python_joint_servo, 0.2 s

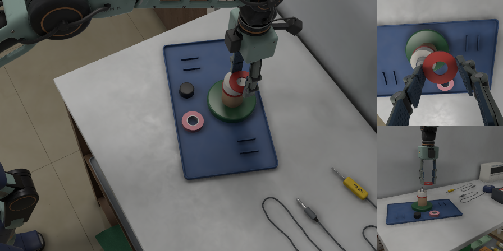R joints 3 58 0 49 0 72 -3, 697 -35 162, 0 0 -100, 0 -100 0, 55. Torso joints 399. Camera 320 -605 1143, 20 44 -87, 93 -36 3
arm.servo_j([0.054, 1.014, 0.006, 0.864, -0.008, 1.265, -0.050])
arm.gripper.move(0.055)
torso.move(0.399)

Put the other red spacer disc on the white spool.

arm.servo_j([0.015, 1.024, 0.009, 0.850, -0.005, 1.267, -0.011])
arm.gripper.move(0.045)
